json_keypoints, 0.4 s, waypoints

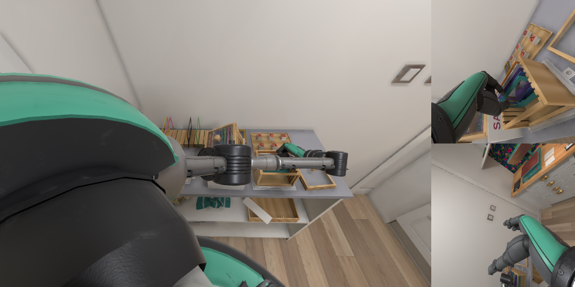R 418 -383 556, 52 86 3, 82 -48 -32, 96, tips 15 -12 123, 21 106 124, 4 106 125, -13 107 122, -28 104 102. L 534 158 132, -28 45 -85, -68 -71 -15, 3, tips 15 -35 124, 15 -61 125, 7 -45 68, -10 -41 61, -21 -39 55. Base. Head 45 46. Camera 57 57 669, 49 49 -72, 71 -71 0
{"right": {"points": [355.7, -486.0, 552.4, 370.3, -355.3, 574.4, 465.1, -411.2, 537.7], "thumb": [14.9, -12.0, 123.1], "index": [21.1, 105.6, 124.2], "middle": [3.9, 106.3, 125.3], "ring": [-12.5, 106.7, 121.6], "little": [-28.1, 104.4, 102.2]}, "left": {"points": [567.8, 104.1, 233.9, 526.1, 149.4, 130.2, 542.1, 166.0, 133.7], "thumb": [14.7, -34.6, 124.5], "index": [15.4, -61.3, 125.4], "middle": [6.7, -44.6, 68.2], "ring": [-9.7, -41.4, 60.8], "little": [-21.0, -38.9, 55.4]}, "base": [0.0, 0.0, 0.000], "head": [0.786, 0.809]}

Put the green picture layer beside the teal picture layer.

{"right": {"points": [355.4, -485.9, 552.4, 370.0, -355.3, 574.4, 464.8, -411.2, 537.7]}, "left": {"points": [567.8, 104.5, 300.5, 525.4, 149.0, 196.7, 542.6, 167.0, 200.4], "thumb": [14.8, -33.4, 124.5], "index": [15.4, -60.8, 125.1], "middle": [6.0, -44.9, 73.2], "ring": [-9.7, -40.4, 65.5], "little": [-21.4, -38.8, 59.2]}, "head": [0.785, 0.808]}
